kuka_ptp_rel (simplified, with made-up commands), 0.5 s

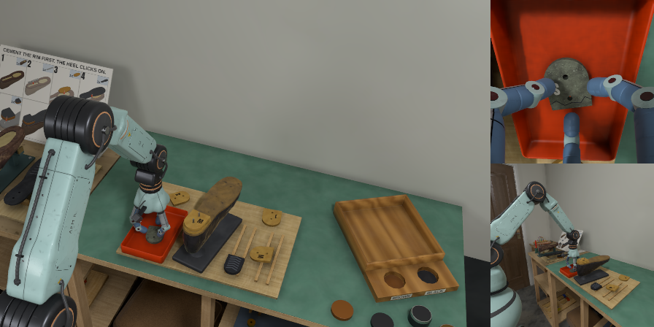R joints 21 28 106 3 39 -63, 421 -176 40, -4 -2 -100, 76 65 -4, 39, tips 0 -28 145, 24 12 145, -24 13 145. Torso joints 239. Base. Camera -627 -305 1141, 77 -8 -63, -5 -100 7

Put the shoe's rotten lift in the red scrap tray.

PTP_REL {A1 0.00, A2 1.03, A3 -0.02, A4 0.03, A5 -0.97, A6 -0.05}
GRIP(18.9)
SET_thumb({thumb_x 0.0, thumb_y 5.8, thumb_z 0.1})
SET_index({index_x -5.8, index_y -0.9, index_z -0.5})
SET_middle({middle_x 4.6, middle_y -3.1, middle_z -0.9})
